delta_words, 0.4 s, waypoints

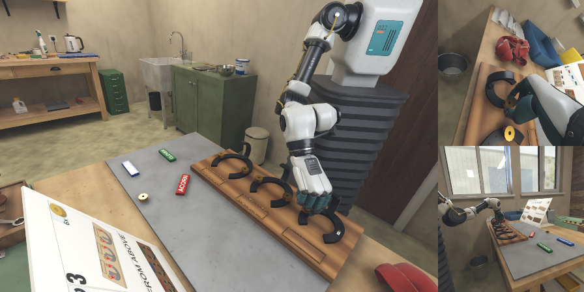R 248 390 386, 0 100 0, 29 0 -96, 10, tips 13 29 124, 16 63 126, 6 45 69, -10 42 62, -22 41 56. Base. Camera 447, 2 50 87, 100 -5 0

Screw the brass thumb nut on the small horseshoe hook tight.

R right 0 tipaway 0 open 6t496497500i505502500m500500500r500500500l501500499 B500500500
